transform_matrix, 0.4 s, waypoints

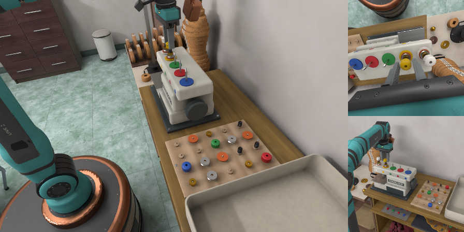R 619 13 228, 0 0 -100, 16 99 0, 34. Camera 300 -634 530, 32 67 -67, 87 -49 -8
matrix: -0.988 0.157 -0.003 0.619 0.157 0.988 0.000 0.013 0.003 -0.001 -1.000 0.228; gripper: 0.034

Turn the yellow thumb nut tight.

matrix: -0.620 -0.785 -0.001 0.619 -0.785 0.620 -0.005 0.013 0.005 -0.002 -1.000 0.228
